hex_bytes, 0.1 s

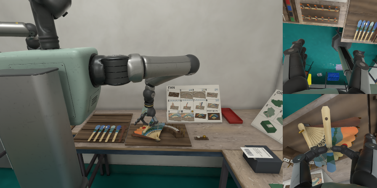R 23 557 924, -4 100 2, -90 -4 43, 9, tips 0 -15 129, 23 92 137, 0 12 130, -23 90 139. L -658 216 996, 0 100 -1, 100 0 -10, 126, tips 0 76 145, 23 -74 147, 0 -74 147, -23 -74 147. Base. Camera 632, -2 33 94, 100 5 0

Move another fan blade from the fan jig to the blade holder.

86693580F8068007C6FFF800800800800800800800800800800800800800800800800800800000800800800800800800800800800800800800800800800
